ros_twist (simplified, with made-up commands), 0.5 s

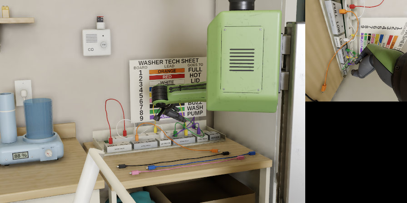R 301 -620 141, -64 -50 -58, 64 -76 -6, 12, tips 15 28 124, 15 67 126, 6 43 74, -10 40 66. Base. Camera 30 1053 542, 22 -96 -19, -97 -23 -1

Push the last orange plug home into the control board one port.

twist: {linear: {x: -0.135, y: 0.003, z: -0.082}, angular: {x: -0.06, y: 0.06, z: -0.70}}
gripper: {position: 0.011}
thumb: {thumb_x: 0.000, thumb_y: 0.000, thumb_z: 0.000}
index: {index_x: 0.000, index_y: 0.000, index_z: 0.000}
middle: {middle_x: 0.000, middle_y: 0.000, middle_z: 0.000}
ring: {ring_x: 0.000, ring_y: 0.000, ring_z: 0.000}
cmd_vel: {linear: {x: 0.000, y: 0.000}, angular: {z: 0.000}}
